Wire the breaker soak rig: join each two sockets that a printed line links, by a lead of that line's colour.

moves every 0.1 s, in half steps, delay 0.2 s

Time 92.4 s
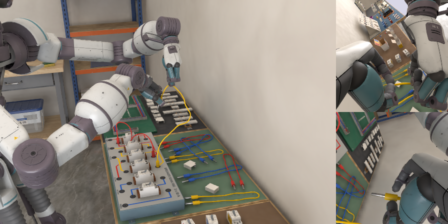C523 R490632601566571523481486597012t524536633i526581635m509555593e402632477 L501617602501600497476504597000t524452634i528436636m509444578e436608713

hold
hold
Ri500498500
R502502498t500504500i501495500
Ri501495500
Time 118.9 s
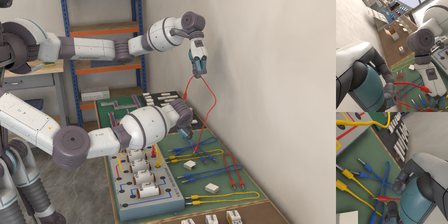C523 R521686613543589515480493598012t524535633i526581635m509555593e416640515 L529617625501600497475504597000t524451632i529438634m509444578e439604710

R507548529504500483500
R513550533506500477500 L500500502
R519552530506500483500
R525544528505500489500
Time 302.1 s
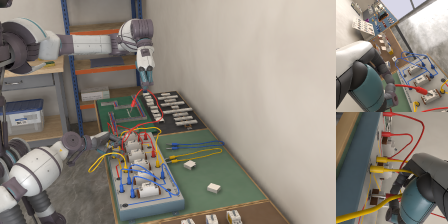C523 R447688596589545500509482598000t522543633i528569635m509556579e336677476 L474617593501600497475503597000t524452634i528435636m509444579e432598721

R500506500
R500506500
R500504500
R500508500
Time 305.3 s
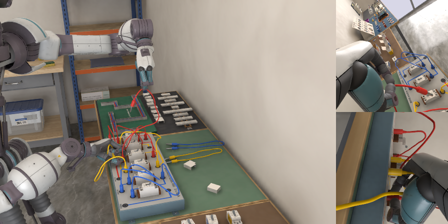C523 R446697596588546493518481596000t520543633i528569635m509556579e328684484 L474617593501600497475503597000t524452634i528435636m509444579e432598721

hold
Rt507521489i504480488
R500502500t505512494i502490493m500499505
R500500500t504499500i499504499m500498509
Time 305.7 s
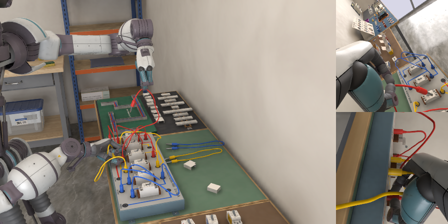C523 R446697596588546493518481596000t520543633i528569635m509556579e328684484 L474617593501600497475503597000t524452634i528435636m509444579e432598721

R498498500t503492501i498511500m500499509
R494484501t504492502i498512501m500501509
R490466503t502492501i498511501m499501508
R480446504t501497500i500504500m500500505
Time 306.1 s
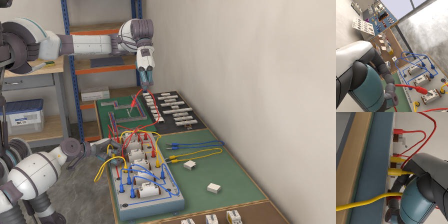C523 R446695596588546492518481597008t524538633i526578635m509554589e328684484 L474617593501600497475503597000t524452634i528435636m509444579e432598721

R470430505t500500499i500499500m500499501
R472414503500494504500i500498500
R480404500501488510500
R495402492502484516500e584454457
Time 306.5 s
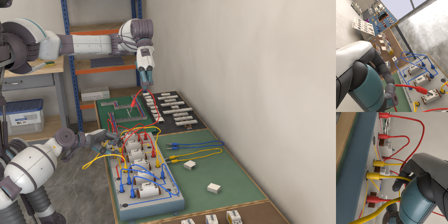C523 R440680597588547494516481597012t525535633i526581635m509554593e332681481 L474617593501600497475503597000t524452634i528435636m509444579e432598721

R507404489500480522500e598442456
R513406489501476528500e603438464
R517408488501476530500e595448483
R513408489502476524500e583448486
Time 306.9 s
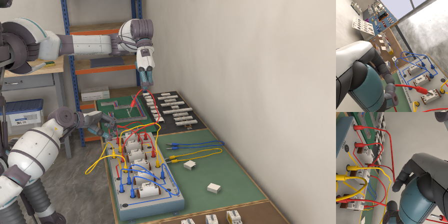C523 R440660595580559506505483598012t525535633i526581635m509554593e351670472 L474617593501600497475503597000t524452634i528435636m509444579e432598721

R513402489501478514500e580436476
R522400484501480506500e575426470
R536408482502482502500
R552422479502484504500
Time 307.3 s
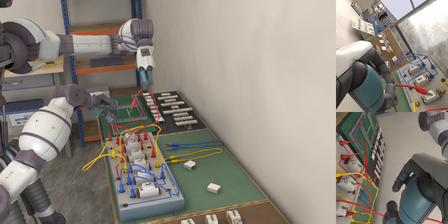C523 R443640593571568518491483598012t525535633i526581635m509554593e368657467 L474617593501600497475503597000t524452634i528435636m509444579e432598721

R570436477501488506500
R568454481
R555468487502498502500
R533482491
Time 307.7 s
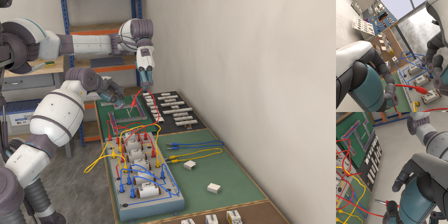C523 R456626589567570525483482597012t525535633i526581635m509554593e380643464 L474617593501600497475503597000t524452634i528435636m509444579e432598721

R514492495
R502498498
hold
hold
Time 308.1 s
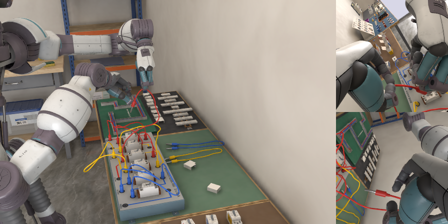C523 R460623588567570526483481597012t525535633i526581635m509554593e382641464 L474617593501600497475503597000t524452634i528435636m509444579e432598721

hold
hold
hold
hold
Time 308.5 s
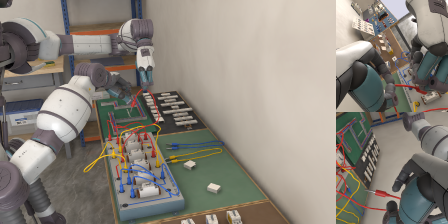C523 R460623588567570525483481597012t525535633i526581635m509554593e382642464 L474617593501600497475503597000t524452634i528435636m509444579e432598721

hold
hold
R495514511
R492530519502500500500
R498538524
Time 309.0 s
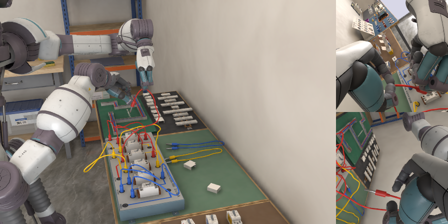C523 R460623588567570525483481597012t525535633i526581635m509554593e382642464 L474617593501600497475503597000t524452634i528435636m509444579e432598721

R510534523502502500500
R520522518
R521514512
R515506505
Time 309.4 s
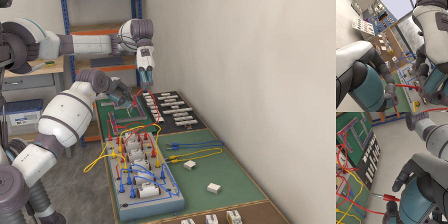C523 R461631593567569526484479597012t525535633i526581635m509554593e381647468 L474617593501600497475503597000t524452634i528435636m509444579e432598721

hold
R500498498
hold
R500500500
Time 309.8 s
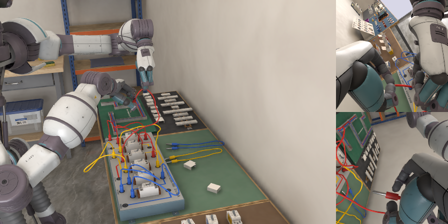C523 R463632594567569526484479597012t525535633i526581635m509554593e382647469 L474617593501600497475503597000t524452634i528435636m509444579e432598721

hold
hold
hold
R500500500
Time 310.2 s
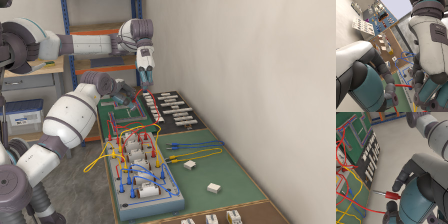C523 R463632594567569526484479597012t525535633i526581635m509554593e382647469 L474617593501600497475503597000t524452634i528435636m509444579e432598721

hold
hold
Ri500499500
Rt500503500i501495500
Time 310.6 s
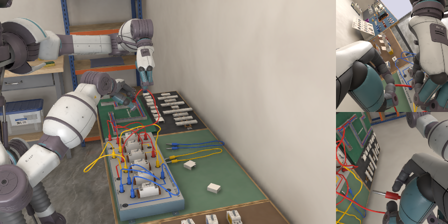C523 R463632594567569526484479597012t525535633i526581635m509554593e382647469 L474617593501600497475503597000t524452634i528435636m509444579e432598721

Rt500504500
Ri501495500
Ri500495500
Rt499502500i500495500
Rt499503500i500495500
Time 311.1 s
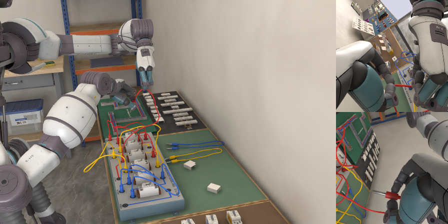C523 R463632594567569526484479597005t525539633i527575635m509554593e382647469 L474617593501600497475503597000t524452634i528435636m509444579e432598721

Rt500504500i501495500
Rt500502499i500498499
Rt502510495i502490494m500500497
Rt503518490i504483489m500499496
